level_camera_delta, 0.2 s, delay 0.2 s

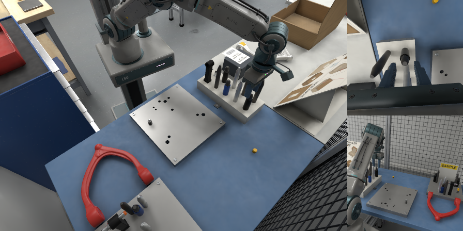R 269 558 499, 0 100 1, -77 1 -64, 37. Camera 711, -4 81 58, 100 4 0

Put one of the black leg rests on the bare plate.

R501541498
